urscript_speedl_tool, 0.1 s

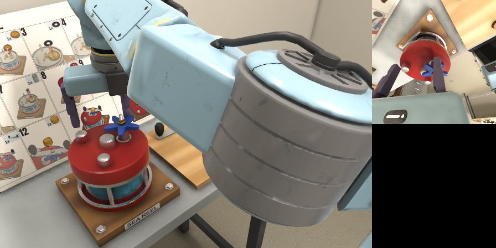R -111 303 447, 0 100 1, 97 0 25, 72. Camera 449, -1 59 81, 100 1 0

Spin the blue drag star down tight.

speedl(in_tool([-0.008, 0.005, 0.000, 0.00, 0.00, 0.00]), a=5)
rq_move(0)
